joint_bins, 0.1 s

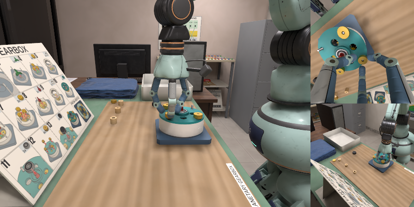R joints -30 15 119 -7 39 -7, 344 203 98, 0 0 -100, 75 66 0, 31, tips 0 -24 147, 20 12 146, -21 12 147. Torso joints 270. Base. Camera 286 726 288, 18 -93 -31, -98 -19 1

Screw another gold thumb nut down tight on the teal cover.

128 128 128 128 128 81 57 128 128 128 128 128 128 128 128 128 128 128 128 128
